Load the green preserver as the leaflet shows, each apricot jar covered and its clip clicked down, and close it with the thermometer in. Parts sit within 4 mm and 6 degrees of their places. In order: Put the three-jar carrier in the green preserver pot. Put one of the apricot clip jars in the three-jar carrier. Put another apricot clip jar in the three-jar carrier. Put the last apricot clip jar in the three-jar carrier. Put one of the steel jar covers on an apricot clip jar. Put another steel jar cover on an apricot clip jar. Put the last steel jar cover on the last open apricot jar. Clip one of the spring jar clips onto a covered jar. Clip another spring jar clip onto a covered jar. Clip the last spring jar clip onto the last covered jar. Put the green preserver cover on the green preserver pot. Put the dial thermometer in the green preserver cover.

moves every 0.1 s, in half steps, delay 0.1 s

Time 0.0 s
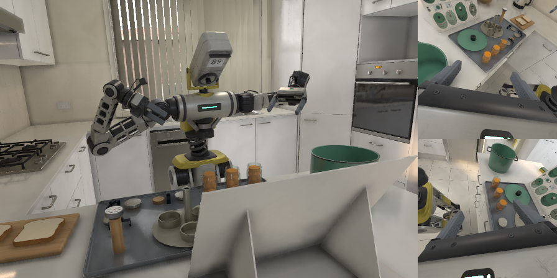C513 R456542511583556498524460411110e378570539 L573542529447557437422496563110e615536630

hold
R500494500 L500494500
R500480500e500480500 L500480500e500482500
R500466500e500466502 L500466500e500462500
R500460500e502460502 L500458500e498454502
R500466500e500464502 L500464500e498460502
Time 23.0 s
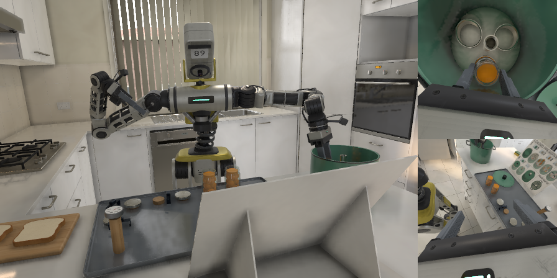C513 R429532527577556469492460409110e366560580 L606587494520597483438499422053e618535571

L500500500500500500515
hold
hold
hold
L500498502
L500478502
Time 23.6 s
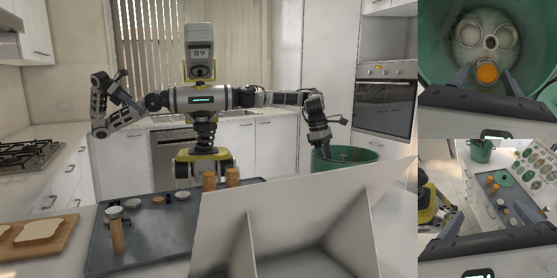C513 R429532527577556469492460409110e366560580 L606587494520597483438499422068e618535571

L500454500
L498430498
L491414498500504500500
L469412499500514500500e497486478
L444424498500524498500
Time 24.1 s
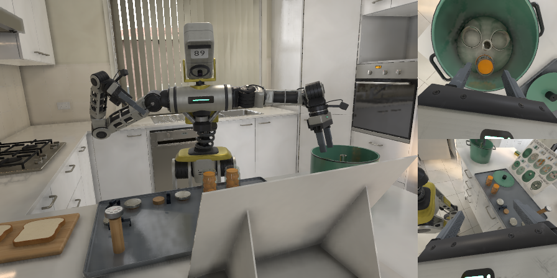C513 R429532527577556469492460409110e366560580 L604570494519597483436499423068e618533570

L423456496498532498500
L415486496498536498500
L411504497498538498500
L411508497498538498500
L411512497500538500500
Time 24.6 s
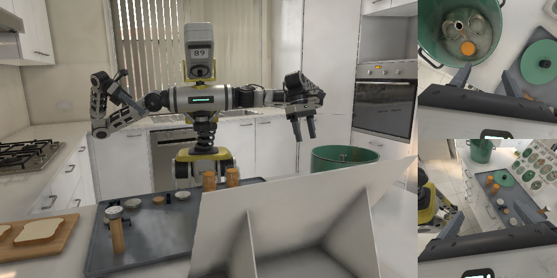C513 R429532527577556469492460409110e366560580 L583563493515596475415499447068e616532563

L411512497500538500512
L411512497498538500500
L411510497496538501500
L411510497498538500500e480506457
L411510497498538498500
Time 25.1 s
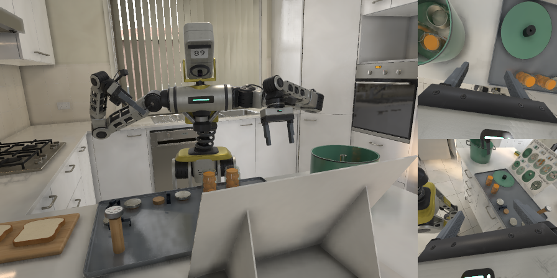C513 R429532527577556469492460409110e366560580 L560566492506595470402499480080e611536552

L409510497498538498500
L410510499498538500500
L410510499498538500500
L412510499496538501500
L416510498497536503500
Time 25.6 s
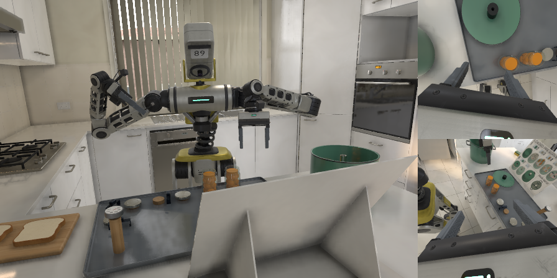C513 R429532527577556469492460409110e366560580 L536569492495595468401500515080e602538538

L422508499498534502500
L438508499498528500500
L455504500498520500500
L478502501
L494500499
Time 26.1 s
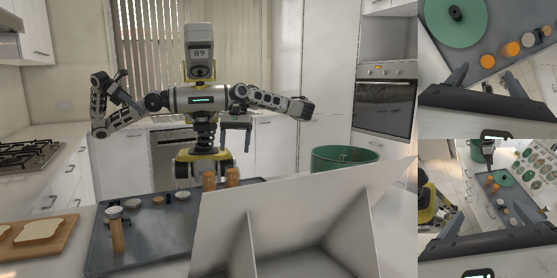C513 R429532527577556469492460409110e366560580 L519570491487594469408500539080e593541529

L500500500500500500500
hold
L500502500
L499516496
L496532493
L495544489
L495550487
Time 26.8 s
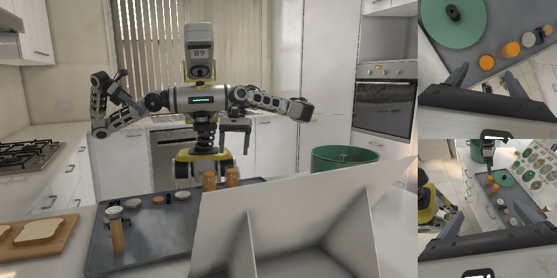C513 R429532527577556469492460409110e366560580 L519574491487594469408500539080e592542528

L495550487
L495546489
L496540491
L496532491
L497518495
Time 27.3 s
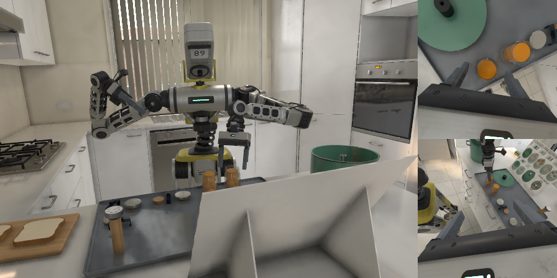C513 R429532527577556469492460409110e366560580 L517586487487594469408500539080e591548529

hold
hold
L500500500500502500460
L500500500500502500460
L500500500500500500460
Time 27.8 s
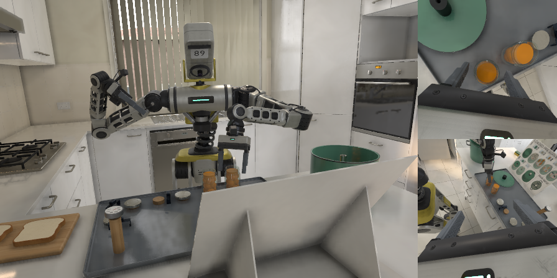C513 R429532527577556469492460409110e366560580 L517588487486594469408500539065e591549529

L500500500500500500490
L500500500500500500490
L500500500500500500490
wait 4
L502480500
L504458501
L516434500498502500500
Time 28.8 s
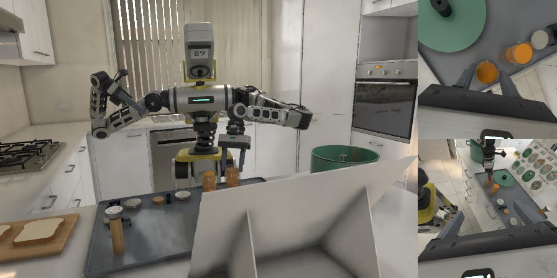C513 R429532527577556469492460409110e366560580 L517586487486594469408500540053e591549529

L535422502500506500500
L560426503500512500500e546454531
L579436503500514500500
L589442505500516500500
L589442505500516500500
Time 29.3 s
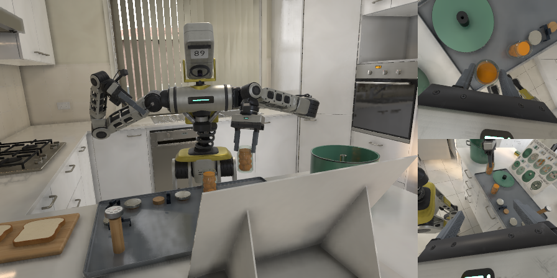C513 R429532527577556469492460409110e366560580 L531568488484594470412500548053e599539535

L589444505498516500500
L589446505498516498500
L591450505500516498500
L593452504500516500500
L595458506500516500500
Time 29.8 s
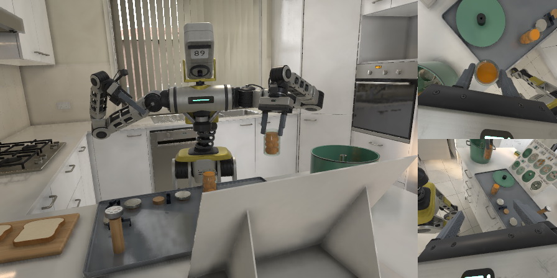C513 R429532527577556469492460409110e366560580 L555554489479594473420500560053e611533550

L598464507500518500500
L600472507500518500500
L602476506500516498500
L602484506500516498500
L602488506500518500500
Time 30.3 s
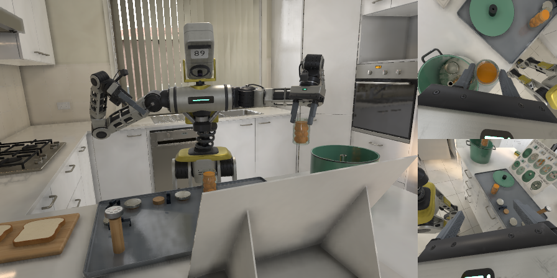C513 R429532527577556469492460409110e366560580 L582546491475594476431500572053e616530562

L604496506500518500500
L604500506500516498500
L604504508500516498500
L602506506500516500500
L595508506500516500500
